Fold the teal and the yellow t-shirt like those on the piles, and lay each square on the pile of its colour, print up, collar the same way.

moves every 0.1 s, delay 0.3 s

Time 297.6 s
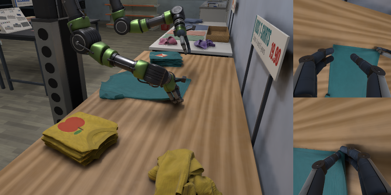C526 R540617482549585520481533408000t500495646i512503647m488506648e435546488 L557577557529590467468477408041t500529645i512472646m488472647e462548604

Re508483496 L499485501e502486500
L499489500e502489500
L499492500
L499496500
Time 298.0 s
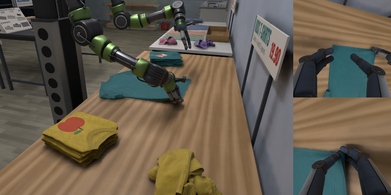C526 R540617482549585520481533408000t500495646i512503647m488506648e438539487 L557571558529590467468477408041t500529645i512472646m488472647e462542604

hold
hold
L490496500501500501500
L480493501501500502500
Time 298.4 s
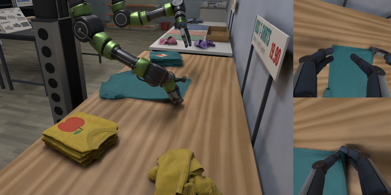C526 R540617482549585520481533408000t500495646i512503647m488506648e439537486 L557569558529590467468477408041t500529645i512472646m488472647e462540604

L466490500502500503500
L455488499502501503500
L447488498503501503500
L444489497503502504500
